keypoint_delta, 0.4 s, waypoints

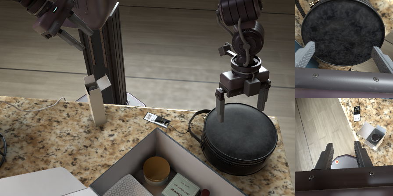R -173 499 656, 65 76 -2, -37 30 -88, 40. L 243 627 508, 8 97 -24, 95 0 31, 110. Camera 759, -1 75 66, 100 1 0

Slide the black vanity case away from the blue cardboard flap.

R504505502503498499507495497 L500517498
